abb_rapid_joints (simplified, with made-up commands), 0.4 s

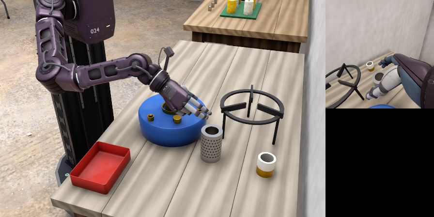R joints 63 34 -56 83 39 -50 92, 688 -99 957, 37 67 -64, 87 -49 0, 75, tips 13 -5 105, 20 83 106, 6 83 105, -8 34 52, -18 33 48. Torso joints 607. Base. Camera 1173 -723 1474, -59 59 -55, 72 70 -3
MoveAbsJ [63.1,34.2,-55.6,83.2,39.4,-50.1,92.2], v10, fine, tool0;
g_MoveTo 75.5;
Set_thumb [13.0,-4.9,104.7];
Set_index [20.2,83.0,105.6];
Set_middle [5.6,83.3,105.3];
Set_ring [-8.2,34.0,52.1];
Set_little [-17.8,33.0,47.5];
Set_torso [607.0];
Set_base [0.0,0.0,0.0];

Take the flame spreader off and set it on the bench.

MoveAbsJ [59.8,43.9,-54.0,108.8,40.5,-61.9,97.9], v300, fine, tool0;
Set_thumb [13.1,-5.4,104.6];
Set_index [20.2,82.7,105.6];
Set_middle [5.5,83.2,105.4];
Set_ring [-8.2,33.9,54.5];
Set_little [-18.2,33.2,49.8];
Set_base [0.2,-0.1,0.0];
